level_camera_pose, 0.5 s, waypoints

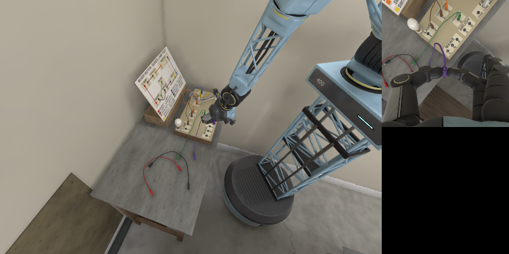R 158 669 566, -11 95 30, 95 1 30, 6, tips 0 -18 157, 30 95 176, 0 12 160, -30 95 176. Base. Camera 1732, 5 79 61, 100 -6 0
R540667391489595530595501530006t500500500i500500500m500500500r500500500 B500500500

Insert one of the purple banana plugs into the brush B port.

R550691434467563570591502541000t500508495i500499500m500488494
